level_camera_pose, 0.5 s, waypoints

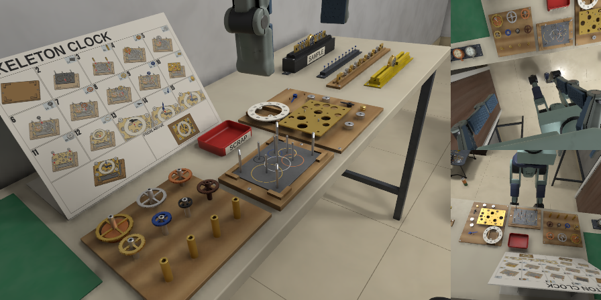R 57 85 295, 0 100 0, 58 0 81, 138. Base. Camera 396, -6 53 84, 99 11 0
R514521324500600500558500581138 B500500500

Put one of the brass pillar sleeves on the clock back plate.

R514522324 B566498445
